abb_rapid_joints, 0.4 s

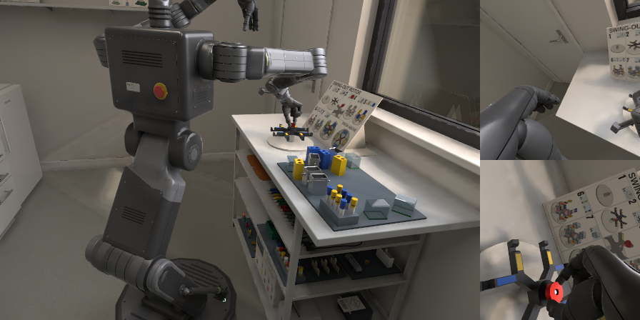R joints 88 34 -111 81 48 -69 76, 588 -268 932, -7 -26 -96, 95 -30 1, 13, tips 15 27 124, 15 65 125, 7 45 62, -10 42 56, -22 41 51. L joints 107 -3 -58 68 56 -110 59, 500 -69 1338, 0 0 -100, -100 0 0, 96, tips 15 12 123, 21 -106 124, 4 -106 125, -13 -107 122, -28 -104 102. Torso joints 377. Base. Camera -803 -639 1367, 83 38 -41, 43 -90 4
T_ROB_R: MoveAbsJ [87.8,34.1,-111.1,81.5,48.0,-69.5,76.1], vmax, fine, tool0;
T_ROB_R: g_MoveTo 12.9;
T_ROB_R: Set_thumb [14.7,27.2,124.1];
T_ROB_R: Set_index [15.4,64.9,125.4];
T_ROB_R: Set_middle [6.8,45.3,62.5];
T_ROB_R: Set_ring [-9.9,42.3,56.0];
T_ROB_R: Set_little [-21.6,41.3,51.0];
T_ROB_L: MoveAbsJ [106.6,-3.5,-57.7,67.9,56.3,-110.2,59.3], vmax, fine, tool0;
T_ROB_L: g_MoveTo 96.0;
T_ROB_L: Set_thumb [15.1,12.0,123.1];
T_ROB_L: Set_index [21.1,-105.7,124.2];
T_ROB_L: Set_middle [4.0,-106.2,125.3];
T_ROB_L: Set_ring [-12.5,-106.9,121.5];
T_ROB_L: Set_little [-28.1,-104.4,102.2];
Set_torso [377.0];
Set_base [0.0,0.0,0.0];

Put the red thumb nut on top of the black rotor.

T_ROB_R: MoveAbsJ [86.8,28.0,-109.7,73.1,53.3,-80.3,87.0], vmax, fine, tool0;
T_ROB_R: g_MoveTo 0.0;
T_ROB_R: Set_thumb [16.1,38.7,121.4];
T_ROB_R: Set_index [17.4,52.8,121.6];
T_ROB_R: Set_middle [6.8,45.0,62.9];
T_ROB_R: Set_ring [-10.1,42.5,55.7];
T_ROB_R: Set_little [-21.2,41.1,51.6];
T_ROB_L: MoveAbsJ [106.8,-3.6,-57.6,67.8,56.3,-110.3,59.2], vmax, fine, tool0;
Set_torso [376.1];
